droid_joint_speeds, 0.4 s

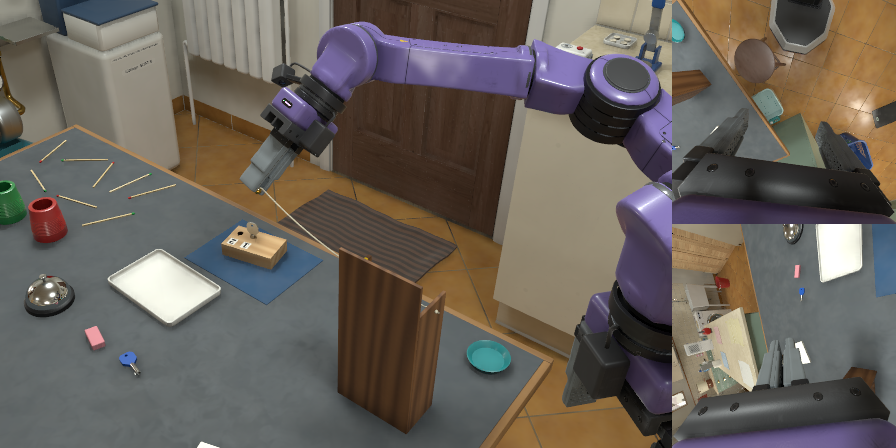R joints 139 62 35 55 122 68 14, 639 -572 1153, 68 22 -70, -56 -45 -69, 8. L joints 151 -2 58 78 8 -102 88, 419 -63 1197, 0 0 -100, 0 100 0, 94. Torso joints 751. Camera 716 237 1672, -18 -79 -59, -98 22 1

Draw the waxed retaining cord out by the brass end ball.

[-0.37, 0.06, 0.12, -0.04, 0.21, -0.26, -0.10, 1.00, 0.00, 0.00, 0.00, 0.00, 0.00, 0.00, 0.00, 0.00, 0.000]
